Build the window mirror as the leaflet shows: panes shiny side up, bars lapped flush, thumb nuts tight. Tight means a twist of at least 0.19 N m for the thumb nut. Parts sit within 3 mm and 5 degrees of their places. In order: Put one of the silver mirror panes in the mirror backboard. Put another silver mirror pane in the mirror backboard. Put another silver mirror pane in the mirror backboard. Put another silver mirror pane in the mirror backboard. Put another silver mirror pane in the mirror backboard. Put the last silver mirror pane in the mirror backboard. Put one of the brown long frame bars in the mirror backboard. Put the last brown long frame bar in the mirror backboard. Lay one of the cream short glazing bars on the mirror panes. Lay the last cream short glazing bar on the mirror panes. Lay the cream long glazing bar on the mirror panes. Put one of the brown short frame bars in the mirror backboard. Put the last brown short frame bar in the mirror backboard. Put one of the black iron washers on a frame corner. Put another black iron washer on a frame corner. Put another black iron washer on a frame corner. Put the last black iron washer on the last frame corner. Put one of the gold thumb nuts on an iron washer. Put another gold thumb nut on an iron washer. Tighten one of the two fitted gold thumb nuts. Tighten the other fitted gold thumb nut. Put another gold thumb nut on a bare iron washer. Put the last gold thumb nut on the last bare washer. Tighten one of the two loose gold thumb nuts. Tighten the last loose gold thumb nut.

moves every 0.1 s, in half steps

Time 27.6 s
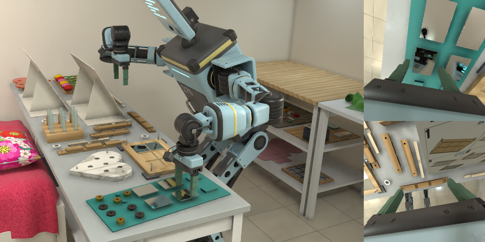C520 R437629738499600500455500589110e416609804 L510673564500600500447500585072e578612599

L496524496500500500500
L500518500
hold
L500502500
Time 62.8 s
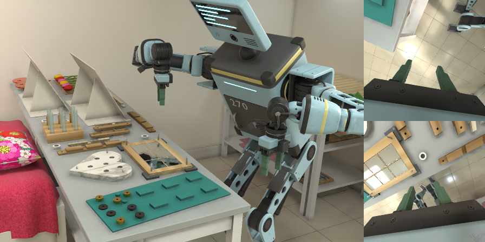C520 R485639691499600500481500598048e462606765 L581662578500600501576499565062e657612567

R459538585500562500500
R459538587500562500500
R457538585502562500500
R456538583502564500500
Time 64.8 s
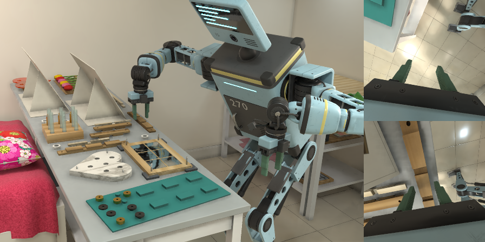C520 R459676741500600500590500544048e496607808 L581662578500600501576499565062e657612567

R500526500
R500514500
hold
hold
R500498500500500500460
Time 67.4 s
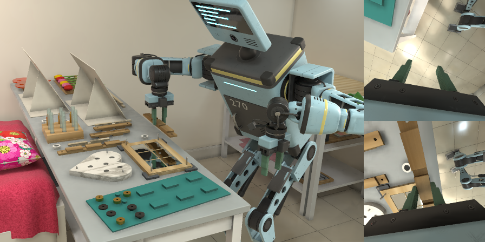C520 R484660682500600500590500543031e459615754 L581662578500600501576499565062e657612567

R547500392e488506371
R545500395e501504373
R542500399e510504384
R539504409e514506404
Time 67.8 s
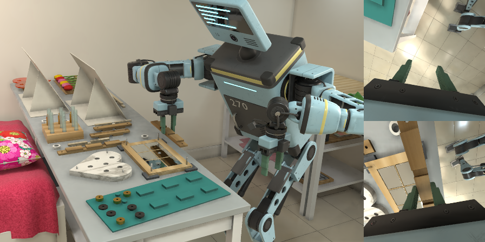C520 R494660658500600500590500543031e459616726 L581662578500600501576500565062e657612567

R528518437e513510436
R515528466e507512471
R505520487
hold
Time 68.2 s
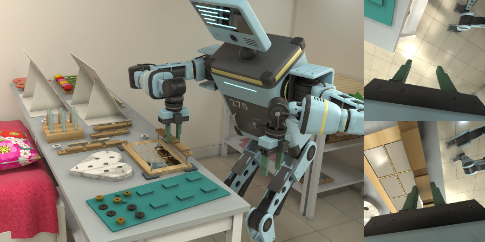C520 R498664649500600500590500543031e461618716 L581662578500600501576499565062e657612567

hold
hold
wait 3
R498500500
hold
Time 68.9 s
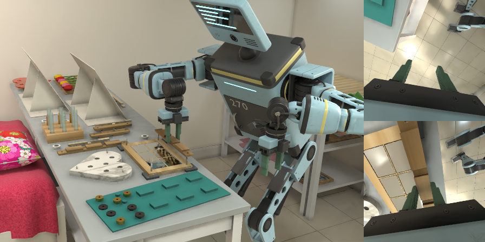C520 R498664649500600500590500544031e461618717 L581662578500600501576499565062e657612567

hold
hold
R498500498
R496502496498498500500
R496502496
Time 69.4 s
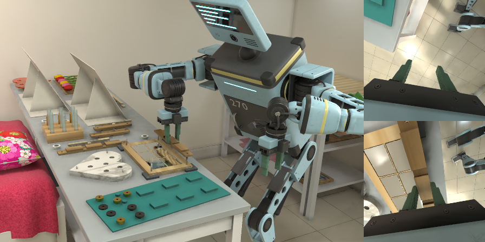C520 R497665649500600499590501544031e461618717 L581662578500600501576499565062e657612567

hold
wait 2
R500502500
R500506500
R500510500502500500500
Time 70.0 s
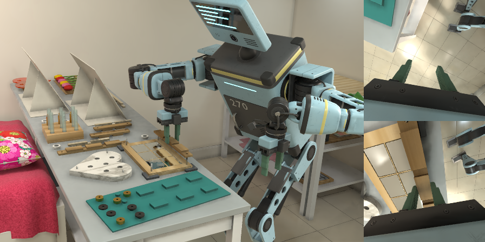C520 R497665648500600499590501544031e461618717 L581662578500600501576499565062e657612567

R500510500
R500510500
R500510500
R500510500
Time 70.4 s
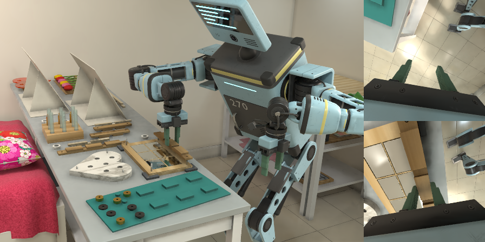C520 R497668648500600500590500544031e461620717 L581662578500600501576499565062e657612567

R500510500
R500512500
R500512500
R500510500
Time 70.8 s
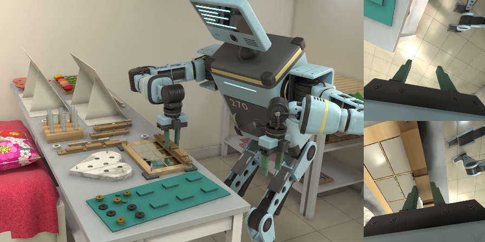C520 R497670648500600500590500544031e461621717 L581662578500600501576499565062e657612567

R500508500
R500510500
R500510500
R500510500
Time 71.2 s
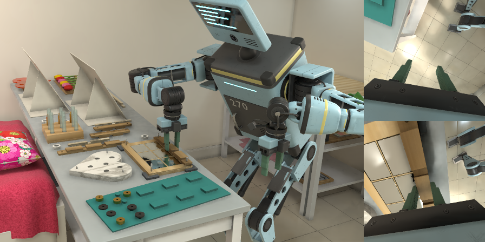C520 R497673648500600500590500544031e461622717 L581662578500600501576499565062e657612567

R500510500
R502508500
R502506500
hold
hold
R500500500
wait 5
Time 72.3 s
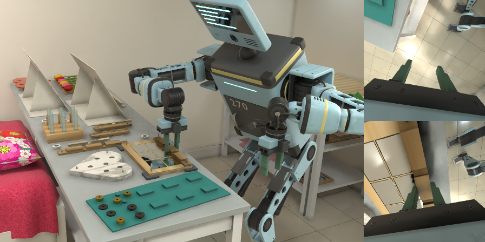C520 R497674648500600500590500544031e461623717 L581662578500600501576499565062e657612567

R500500500498500500515
R500500500498500500509
hold
R500498500
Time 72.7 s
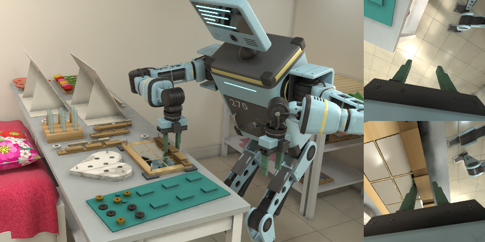C520 R497674648500600499590501544040e461623717 L581662578500600501576499565062e657612567

hold
hold
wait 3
R502502500
hold
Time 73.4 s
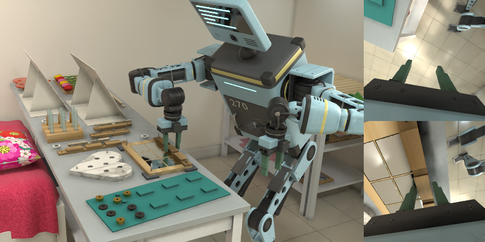C520 R497674648500600499590501544040e461623717 L581662578500600501576499565062e657612567

hold
hold
R500480500
R498462500500502500508
R490450501500516500500
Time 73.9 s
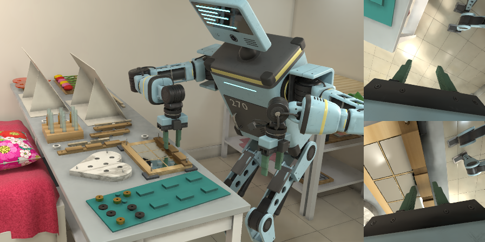C520 R497669648500600499590501544044e461621717 L581662578500600501576499565062e657612567

R474448503500534500500
R439466508502548500500
R403488512502556500500
R383498516500560500500
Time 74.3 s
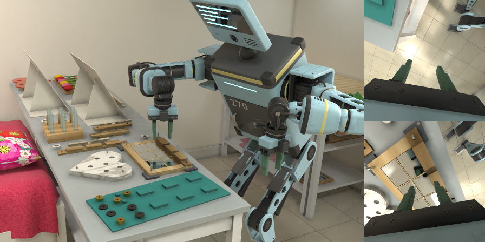C520 R484662650500600500599500511048e459617723 L581662578500600501576500565062e657612567

R381500517500562500500
R383502516500562502500
R383502516500562502500
R381500515500562502500e497490514
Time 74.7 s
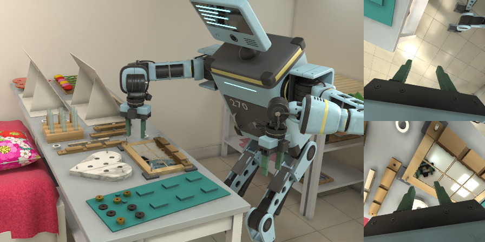C520 R461662653500600500595500470048e458617731 L581662578500600501576500565062e657612567

R381500515500562502500e498488504
R385500516500562502500
R389500514500560502500
R401500512500552502500
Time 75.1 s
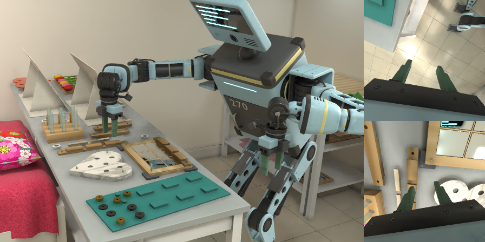C520 R435662657500600500570500429048e458615730 L581662578500600501576500565062e657612567

R418500509500542502500
R442500506500530502500
R462500502500520502500
R482500500
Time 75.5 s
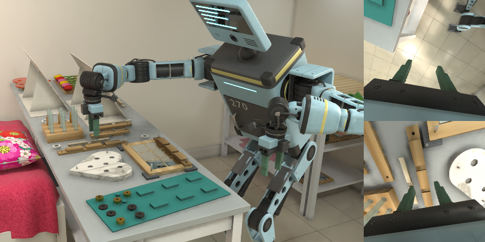C520 R419662660500600500545500411048e459614725 L581662578500600501576500565062e657612567

hold
R500500500
hold
R500506500
R502530502500502500500
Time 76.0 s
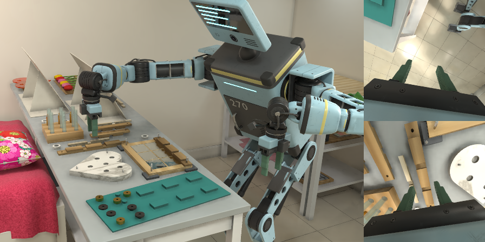C520 R418662660499600500545501411048e459614725 L581662578500600501576499565062e657612567

R504556504
R502560504498502498500
R502548502
R500536502
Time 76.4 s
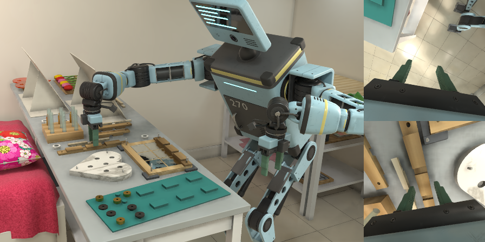C520 R418674660500600499543499410048e459620726 L581662578500600501576499565062e657612567

R500526500
R500512500
hold
hold
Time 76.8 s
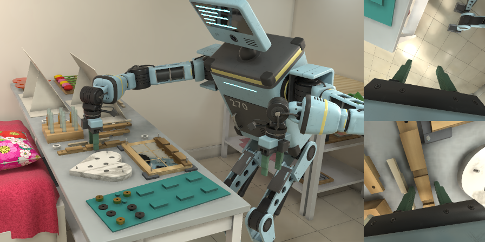C520 R418677660500600499544499410048e459621726 L581662578500600501576499565062e657612567

R500500500500500500460
R500500500500500500460
R500500500500500500460
R500500500500500500468
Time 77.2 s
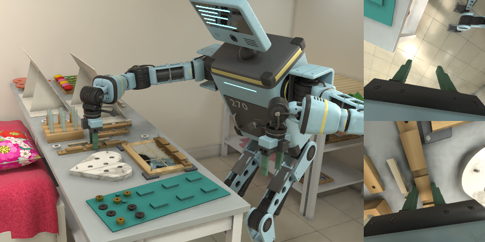C520 R418677660500600499544499410032e459621726 L581662578500600501576499565062e657612567

hold
hold
R500482498
R500462498
R500442500500496500500
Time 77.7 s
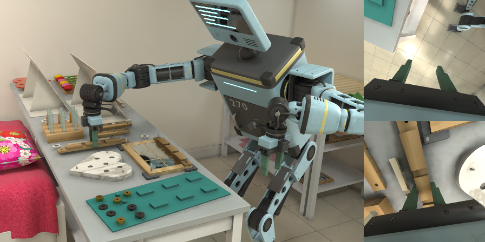C520 R418675660500600499544499410031e459620726 L581662578500600501576499565062e657612567

R502432500500488500500
R517440490500468500500
R536458478500446500500
R555478468500436500500
